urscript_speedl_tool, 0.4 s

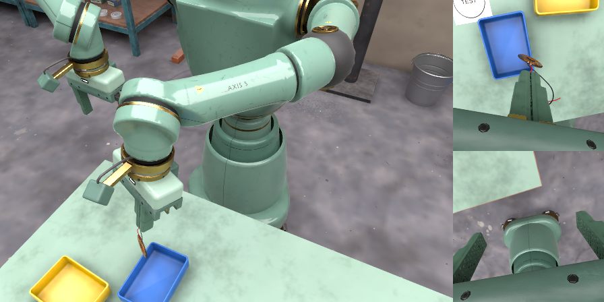R -250 486 561, 0 100 0, -87 0 49, 110. L -130 482 303, -18 98 -12, -67 -3 74, 0. Camera 1476, 0 72 69, 100 0 0

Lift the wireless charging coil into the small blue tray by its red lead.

speedl(in_tool([0.000, 0.000, 0.000, 0.00, 0.00, 0.00]), a=5) # right
rq_move(0) # right
speedl(in_tool([0.063, -0.048, 0.020, 0.08, 0.23, -0.94]), a=5) # left
rq_move(248) # left
